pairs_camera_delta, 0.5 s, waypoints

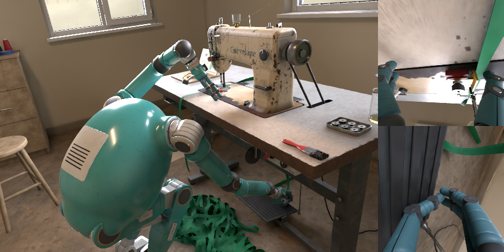R 553 413 1578, 67 42 62, 38 -90 20, 0, tips 0 -2 144, 12 6 147, -12 7 146. L 105 -145 1261, 56 74 37, -19 -33 93, 126, tips 0 89 137, 12 -88 138, -12 -88 138. Base. Camera 1150, -11 -91 -40

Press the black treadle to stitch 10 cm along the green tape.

R: position x=-8 y=-17 z=-12 rotation rx=+0.9 ry=+0.5 rz=-0.6 thumb thumb_x=+0 thumb_y=+5 thumb_z=-4 index index_x=+0 index_y=-8 index_z=-4 middle middle_x=+0 middle_y=-7 middle_z=-3 | L: position x=+1 y=+1 z=+1 rotation rx=-0.2 ry=+0.0 rz=+0.1 thumb thumb_x=+0 thumb_y=+0 thumb_z=+0 index index_x=+0 index_y=+0 index_z=+0 middle middle_x=+0 middle_y=+0 middle_z=+0 | base forward=+0 left=+0 turn_left=+0.0
